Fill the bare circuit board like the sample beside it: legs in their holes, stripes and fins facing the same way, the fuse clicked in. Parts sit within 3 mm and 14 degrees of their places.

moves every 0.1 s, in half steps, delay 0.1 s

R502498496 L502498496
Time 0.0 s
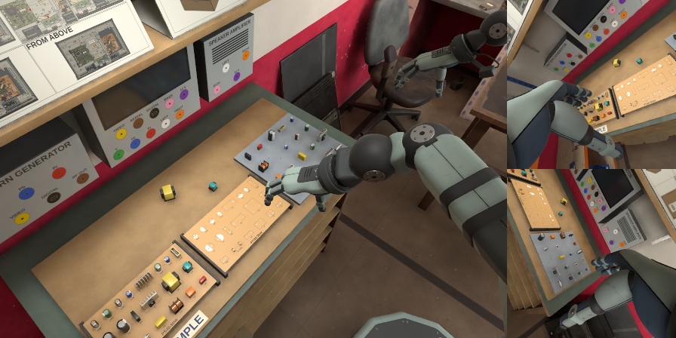C551 R606636428500600500405500532081t513490603i518589604m503590605r489590602e627568363 L524638345500600501595500469081t513510603i518411604m503411605r489410602e577582277

B502501498
B509504493
L500500497 B517509487
B526513481
R492500497 B534517475
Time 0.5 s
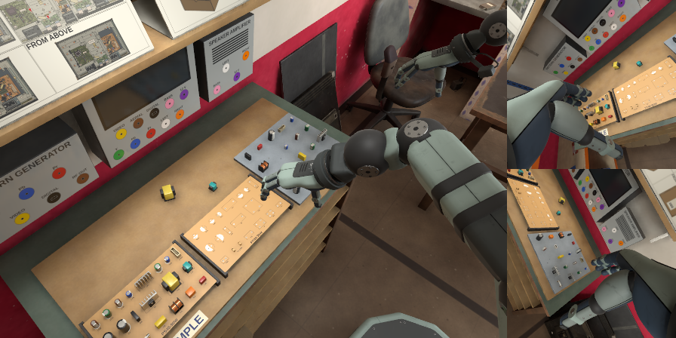C551 R605636429500600500406500535081t513490603i518589604m503590605r489590602e624568363 L521638348500600500594500466081t513510603i518411604m503411605r489410602e573582278

B541520469
B547523464
B551524462
B554525459
B555526458
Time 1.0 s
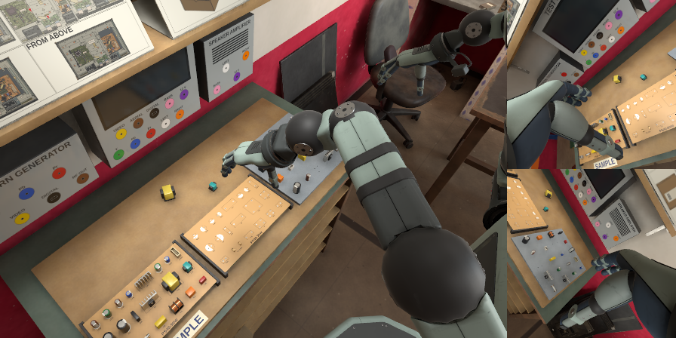C551 R595636431501600500411500546081t513490603i518589604m503590605r489590602e607568364 L500638362500600501589500454081t513510603i518411604m503411605r489410602e546582286

B555526458
B555526459
B552524461
B548523464
B543520468
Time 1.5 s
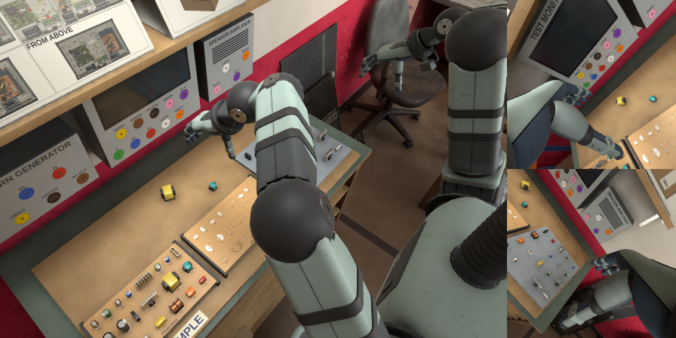C551 R583636437501600500420500559081t513490603i518589604m503590605r489590602e586568368 L480639383500600500581500441081t513510603i518411604m503411605r489410602e513582300

B536517473
B529514477
B520511484
B512507491
hold
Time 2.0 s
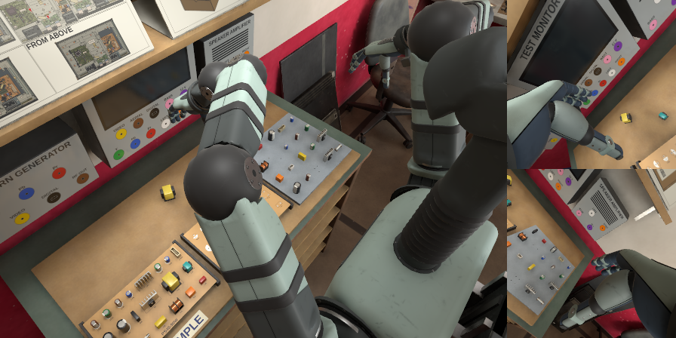C551 R578636440501600500425501566081t513490603i518589604m503590605r489590602e573567372 L470639396500600500575500434081t513510603i518411604m503411605r489410602e494582311

hold
hold
hold
hold
hold
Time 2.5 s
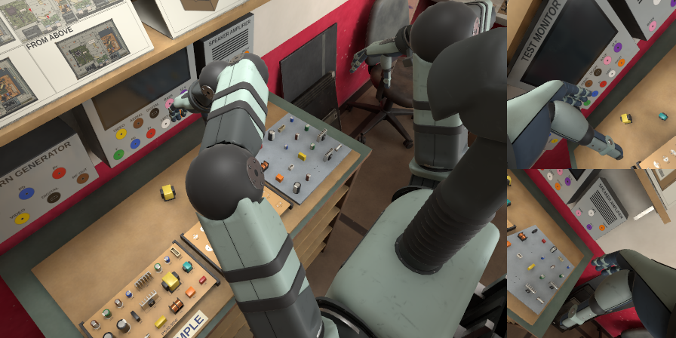C551 R579636440500600500425500566081t513490603i518589604m503590605r489590602e572568373 L471638396500600501575500434081t513510603i518411604m503411605r489410602e493582312

hold
hold
hold
hold
hold
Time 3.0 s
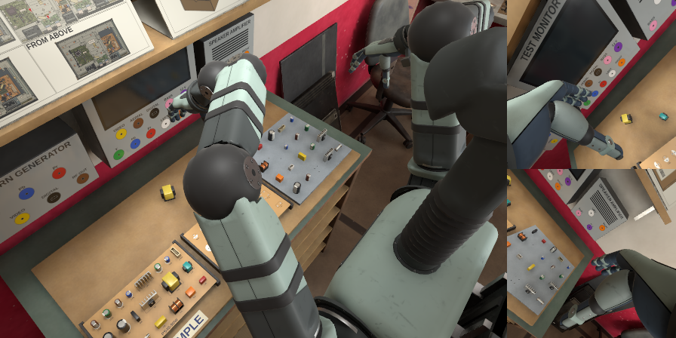C551 R578636440501600500425500566081t513490603i518589604m503590605r489590602e572568373 L470638396500600500575500434081t513510603i518411604m503411605r489410602e493582312

Ri499500500m500492500r500497501
Ri497500500m500471494r500480499
Ri496500500m501454476r501451484
Ri496500500m502459464r502450462
Rm502478468r502468458
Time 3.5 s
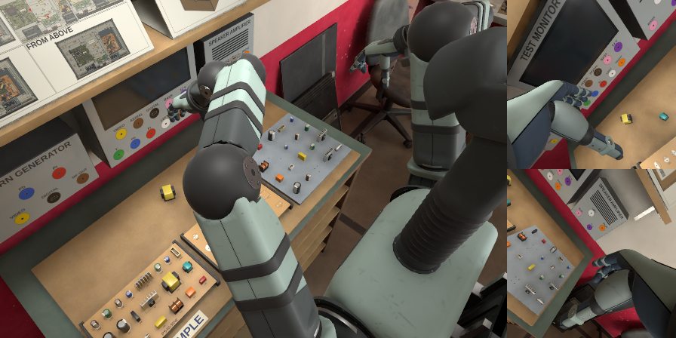C551 R578636440501600500425500566067t513490603i514589604m503550591r490552595e572568373 L470638396500600500575500434081t513510603i518411604m503411605r489410602e493582312

hold
Rm500498494
Rm500499495r500500495
R499502497t500502501i500493502r500501496 L499502493
R500516500t500506501i500490498 L491508482
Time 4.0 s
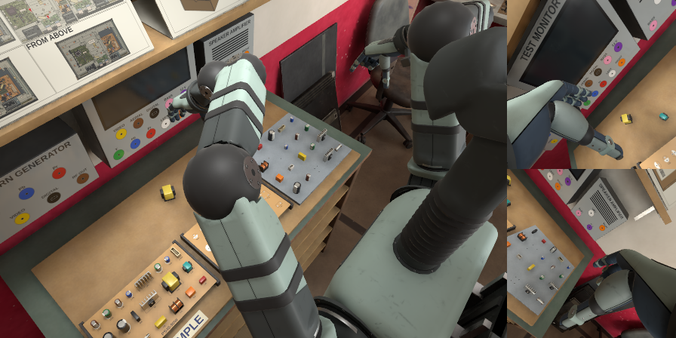C551 R578636440501600500425500566061t513489603i513589604m505537564r491533557e572568373 L470638396500600500575500434081t513510603i518411604m503411605r489410602e493582312

R500534504t500508500i500488493 L483518467
R500558509t500510496i500490489 L470530448
R499580515t500509494i500491489 L460540432
R499596520i500491493 L451550418
R499606520t501500495i501491497 L447556412
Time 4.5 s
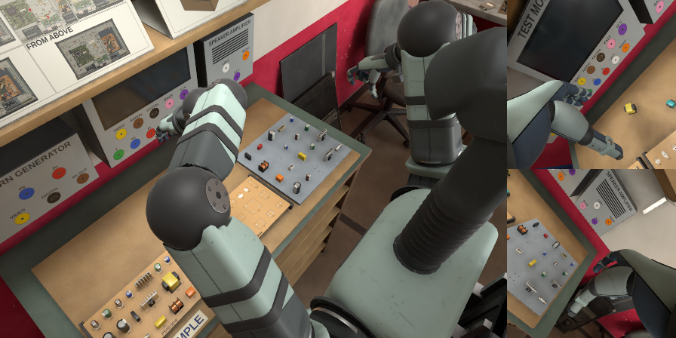C551 R578651444501600500425501566035t513505603i513569593m505536562r491534555e571571380 L463646384500600501575500434081t513510603i518411604m503411605r489410602e484582303

R501614521i501490499e499554584 L447558408
R501614521t499501489i501490500e502562583 L447558408
R501614521501500503500t500506491i501495500e506568579 L446558405
R499612520t500509493i500495500 L443558406
R501612516t501510496 L445556407e457544419
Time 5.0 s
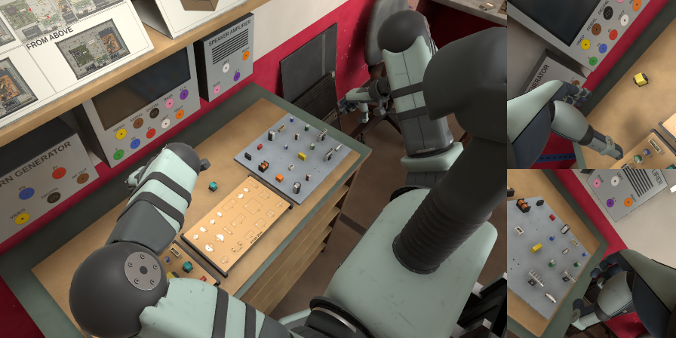C551 R578683450500600500425500566025t513509593i514557592m505536562r491534555e572585401 L447662360500600501575500434081t513510603i518411604m503411605r489410602e469587282

R500608513t501510499i500497500 L447556408
R500602509t501510500i500499500 L445560407
R499588506t500505500i500498499 L447558412
R501568503t500503498i501493497m500500499r500500499 L454552420
R500546500t500498500i500499500m500501500r500500501 L462544435
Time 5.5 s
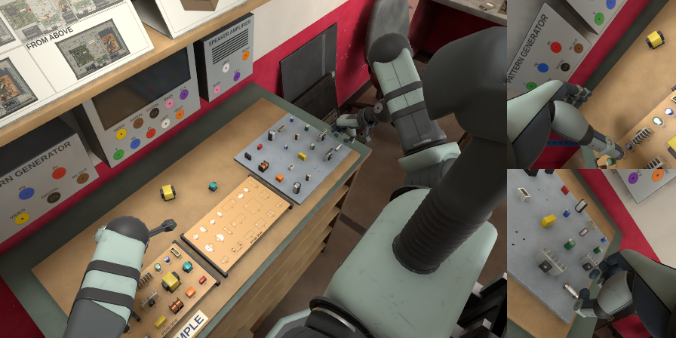C551 R578710453500600500425500566010t514522591i515553591m505536562r491534555e576605416 L432678336500600501575500434081t513510603i518411604m503411605r489410602e460600259

R501522498t501501500i500502501m500500501r500500501 L473534454
Rt501502500i500499500m500500501r500500501 L482524469
Rt501510497i502492496m500500498r500500498 L492512485
Rt500501500i500501500m500501500r500500499
Rt500500501m500500501 L503498499
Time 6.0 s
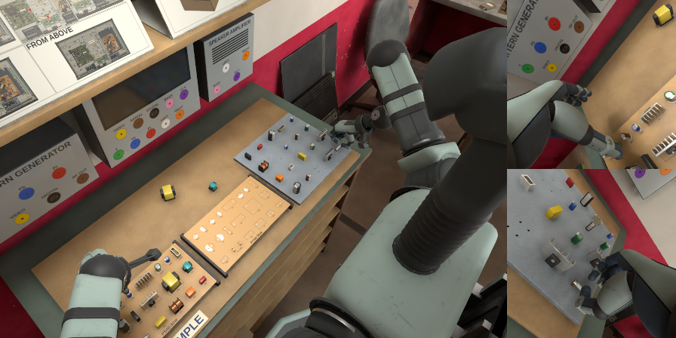C551 R578714453500600500425500566003t515527589i516548589m505537561r491534555e577610419 L427686327500600500576500434081t513510603i518411604m503411605r489410602e459607249

Rm500500501r500500501
hold
hold
L503496499
R501496498 L504496497
hold
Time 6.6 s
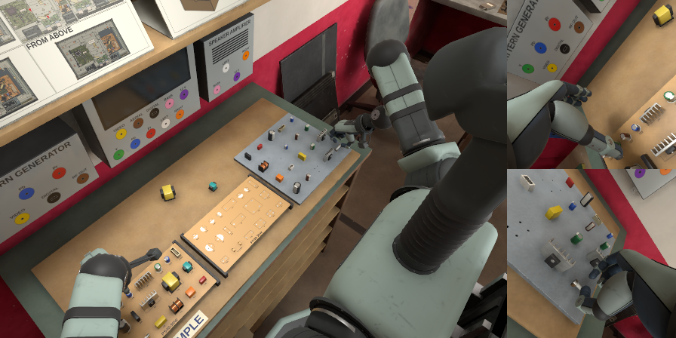C551 R578714453500600500425500566007t515525591i515553591m505537562r491534555e577610419 L427685327500600500576500434081t513510603i518411604m503411605r489410602e459607249

hold
hold
R501500498500498500500
R504500497
R508500497
R507504499499500497500
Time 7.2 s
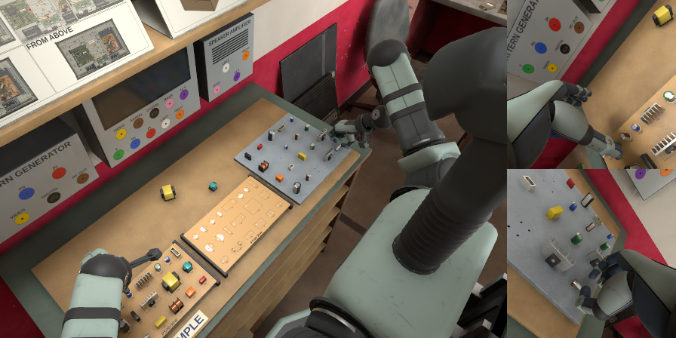C551 R579714453500600500424500565007t515525591i515553591m505537562r491534555e577610419 L427685327500600500576500434081t513510603i518411604m503411605r489410602e459607249

R503508499
R501510498
R504510497
R503510499
R501510498 L501498498
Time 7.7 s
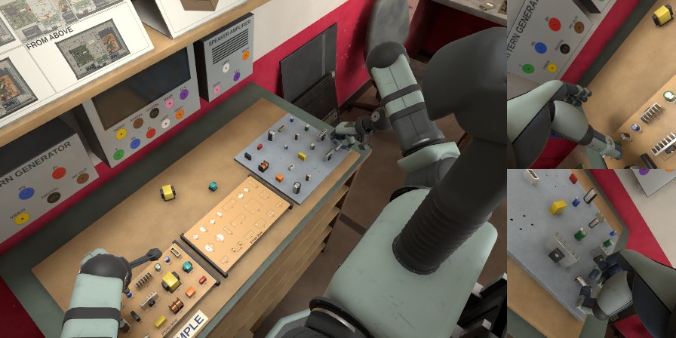C551 R579717453501600500424501565007t515525591i515553591m505537562r491534555e578612420 L427685327500600500576500435081t513510603i518411604m503411605r489410602e459607249

R501510498
R501508498
R501506498
R503504499
R503502499
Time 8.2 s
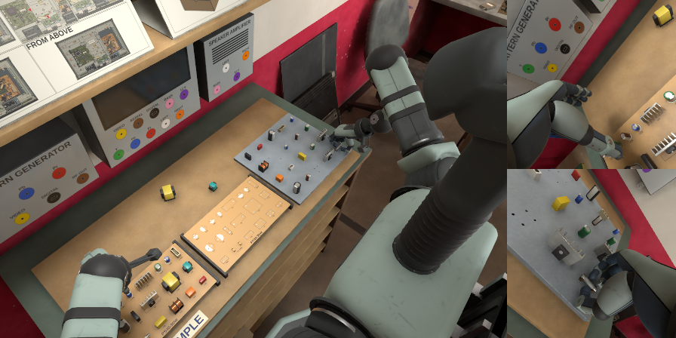C551 R579719453501600500424501565007t515525591i515553591m505537562r491534555e578614420 L427685327500600500576500435081t513510603i518411604m503411605r489410602e459607249

R501502498
R501502498
R501502498
R501502498
R501502498
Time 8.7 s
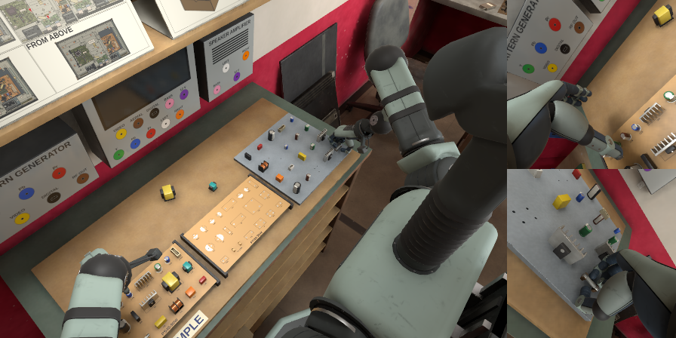C551 R579720453501600500424501565007t515525591i515553591m505537562r491534555e578615420 L427685327500600500576500434081t513510603i518411604m503411605r489410602e459607249

R501502498
R501502498
R501498498
Ri499501501
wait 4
Rt500501500i500499500
Rt500504500i501496500
Rt500504500i501495500
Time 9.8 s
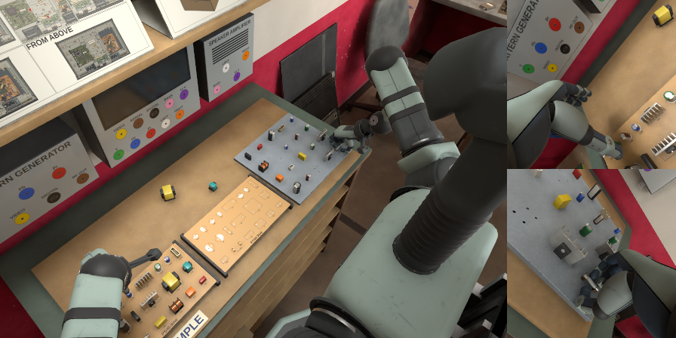C551 R579720453501600500424501565007t515526591i515553591m505537562r491534555e578615421 L427685327500600500576500434081t513510603i518411604m503411605r489410602e459607249

hold
Rt500503500i500499500
Ri500501500
Rt500503500
Rt500503500
Rt500504500
Rt500504500
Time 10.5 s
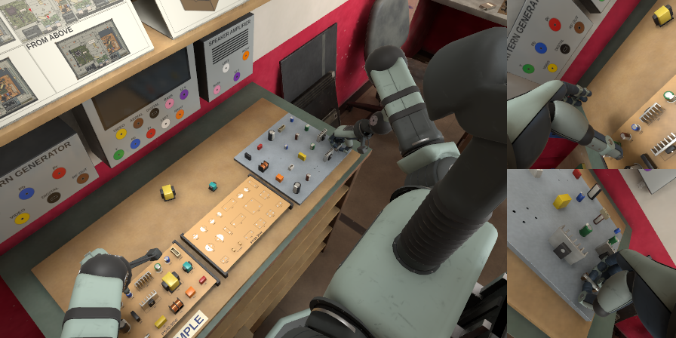C551 R579720453501600500424501565000t515532591i516550591m505537562r491534555e578615421 L427685327500600500576500434081t513510603i518411604m503411605r489410602e459607249

Rt500501500
R501500498t500500498i500498499
Rt500502497i500495498m500500497r500500497
Rt500502498i500496498
R503500499
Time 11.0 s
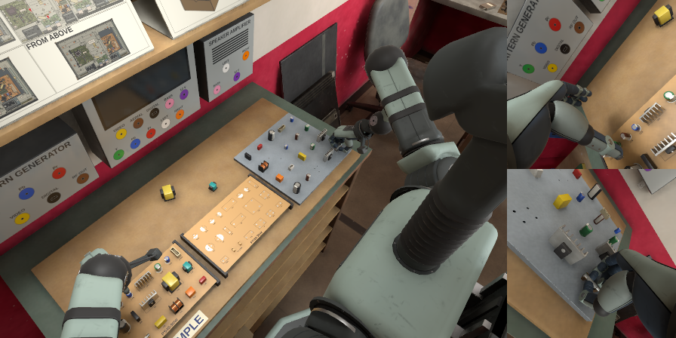C551 R579721453501600500424501565000t515534589i515549591m505537560r491534553e578615421 L427685327500600500576500435081t513510603i518411604m503411605r489410602e459607249

R503502499m500500497r500500498
Rr500500498
Ri500498500m500500497r500500498
Rm500500497r500500498
hold
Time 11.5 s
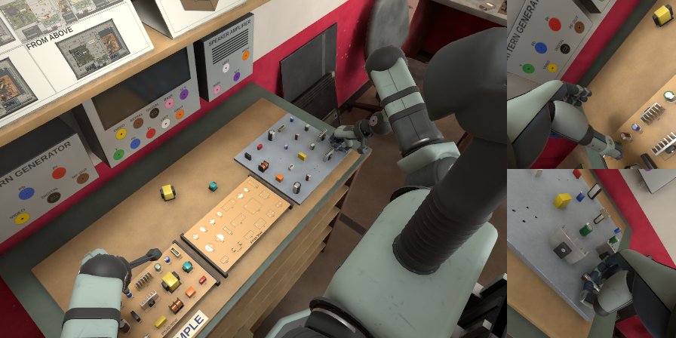C551 R579721453501600500424501565000t515534590i515549590m505537556r491534550e578615421 L427685326500600501576500434081t513510603i518411604m503411605r489410602e459607249

hold
Rm500501499r500501499
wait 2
R503498499e509494500
Re535480501
Re562470501
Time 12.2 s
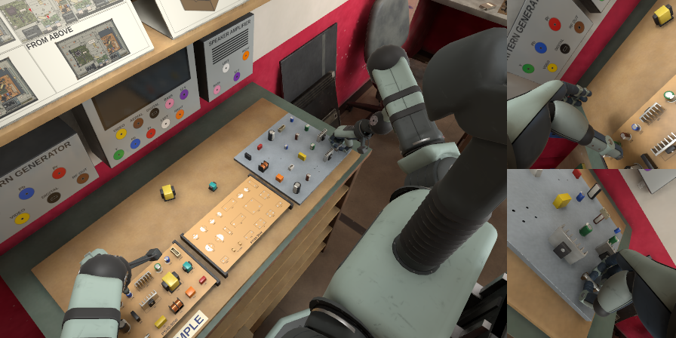C551 R579721453501600500424501565000t515534590i515549591m505538554r491535549e579614421 L427685327500600500576500435081t513510603i518411604m503411605r489410602e459607249

Rr500501499e573472500
Re575478496
Re579484494
R500498500502500501500e579492492
Re576498490
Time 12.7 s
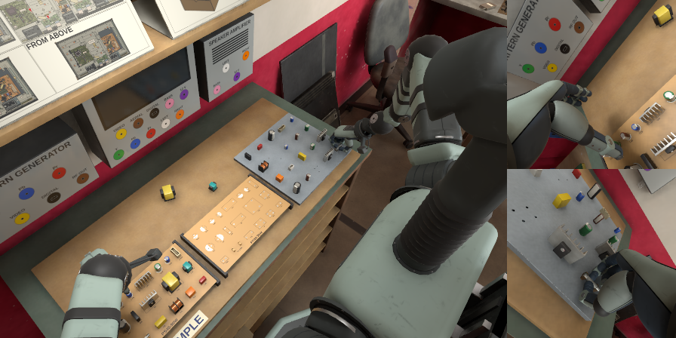C551 R579721453501600500424501565000t515534590i515549591m505538554r491536548e603607419 L427685327500600500576500435081t513510603i518411604m503411605r489410602e459607249

Re575504487
Re563508488
R501494498i501497498
R501488498
R501478498
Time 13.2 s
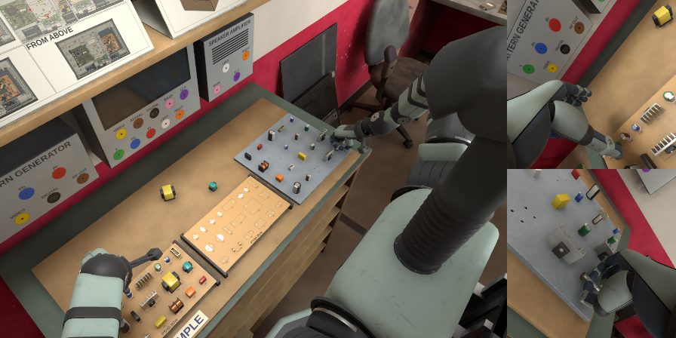C551 R580720453501600500424501565000t515534590i516549591m505538554r491536548e615608417 L427685327500600500576500434081t513510603i518411604m503411605r489410602e459607249

R498468495
R494456488
R481454475
R455466447
R432482420
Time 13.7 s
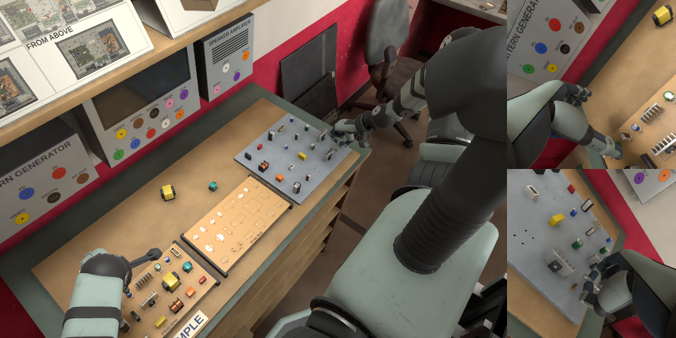C551 R576711449501600500424500566000t515533590i516549591m505538554r491536548e613599414 L427685327500600500576500435081t513510603i518411604m503411605r489410602e459607249

R423494407
R420498404498500499500
R418500403
R416500402
R416500402
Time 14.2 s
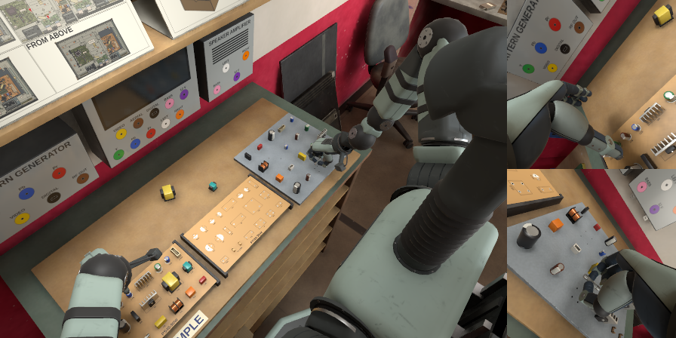C551 R554710425501600500424501566000t515533590i516549590m505538554r491536548e599595413 L427685327500600500576500435081t513510603i518411604m503411605r489410602e459607249

R418500403
R420500404500502500500
R422500405e318488390
R422500404e340496363
R420500404e372504356
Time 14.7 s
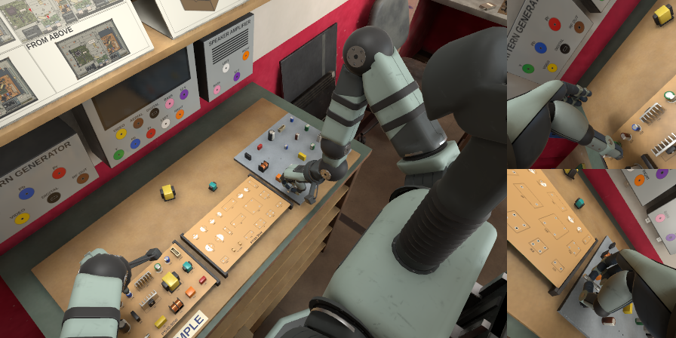C551 R531710399501600500424501565000t515533590i516549590m505538554r491536548e557592399 L427685327500600500576500435081t513510603i518411604m503411605r489410602e459607249

R420500404500502500500e414512388
R419500405e450524438
R418500407e467534477
R420500408e468546493
R425504413e466558497
